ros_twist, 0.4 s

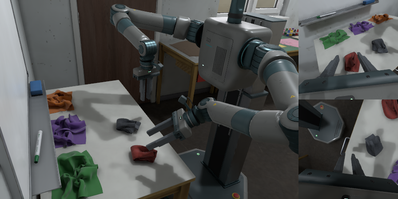R 419 -127 891, 0 0 -100, 98 19 0, 26. L 534 178 882, 73 -35 -59, -43 -90 0, 75. Base. Camera 867 813 1469, -39 -78 -49, -91 42 5

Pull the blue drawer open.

right_twist: {linear: {x: 0.000, y: 0.000, z: 0.000}, angular: {x: 0.00, y: 0.00, z: 0.00}}
right_gripper: {position: 0.026}
left_twist: {linear: {x: 0.000, y: 0.000, z: 0.096}, angular: {x: 0.00, y: 0.00, z: 0.00}}
left_gripper: {position: 0.075}
cmd_vel: {linear: {x: 0.000, y: 0.000}, angular: {z: 0.000}}
